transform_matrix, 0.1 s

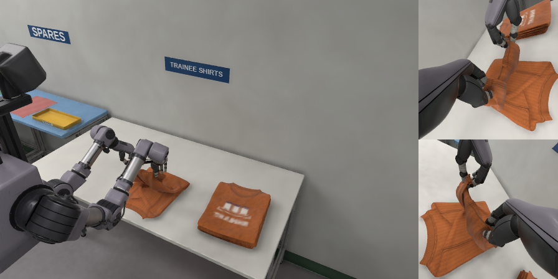R 629 -81 987, -1 0 -100, 75 66 0, 0, tips 16 44 122, 22 60 125, 5 59 125, -11 53 122, -30 54 109. L 629 85 987, -1 -1 -100, -76 65 0, 0, tips 16 -45 121, 22 -60 125, 5 -58 125, -11 -53 122, -30 -55 109. Base. Camera -262 -807 1900, 76 38 -53, 46 -89 2
right matrix: -0.658 0.753 -0.006 0.629 0.753 0.658 0.001 -0.081 0.004 -0.004 -1.000 0.987; gripper: 0.000; thumb: 0.016 0.044 0.122; index: 0.022 0.060 0.125; middle: 0.005 0.059 0.125; ring: -0.011 0.053 0.122; little: -0.030 0.054 0.109
left matrix: -0.652 -0.759 -0.008 0.629 -0.758 0.652 -0.008 0.085 0.011 0.001 -1.000 0.987; gripper: 0.000; thumb: 0.016 -0.045 0.121; index: 0.022 -0.060 0.125; middle: 0.005 -0.058 0.125; ring: -0.011 -0.053 0.122; little: -0.030 -0.055 0.109
base: 0.000 0.000 0.000

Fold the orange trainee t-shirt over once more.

right matrix: -0.659 0.752 -0.006 0.631 0.752 0.659 -0.001 -0.082 0.003 -0.005 -1.000 0.987; thumb: 0.019 0.067 0.110; index: 0.021 0.043 0.119; middle: 0.005 0.050 0.121
left matrix: -0.652 -0.758 -0.008 0.631 -0.758 0.652 -0.004 0.086 0.008 0.003 -1.000 0.987; thumb: 0.019 -0.066 0.110; index: 0.021 -0.044 0.119; middle: 0.005 -0.051 0.121
base: 0.001 0.000 0.000
